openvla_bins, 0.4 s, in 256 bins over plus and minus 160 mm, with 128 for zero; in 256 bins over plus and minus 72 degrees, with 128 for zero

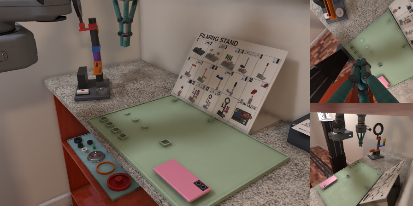R -97 -197 921, -5 91 41, 77 -22 59, 2. Camera 1386, -1 -90 -43

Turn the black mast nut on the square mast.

89 68 181 126 151 140 1
